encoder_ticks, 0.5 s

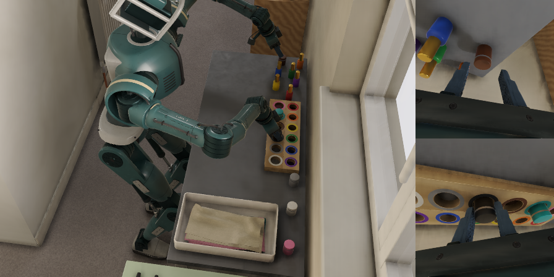R joints 91 22 -108 98 -117 54 -123, 520 -7 45, 41 24 -88, -50 86 0, 33. L joints 74 81 -85 106 62 -62 52, 483 462 74, 44 17 -88, -34 94 1, 50. Torso joints 369. Base. Camera 491 -1268 1399, -12 65 -75, 98 19 0
3080,2302,817,3160,722,2660,648,33,2891,2973,1086,3251,2758,1339,2640,50,369,0,0,2048

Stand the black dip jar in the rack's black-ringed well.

3076,2302,815,3157,718,2657,648,0,2891,2973,1087,3252,2758,1339,2641,50,368,0,0,2048
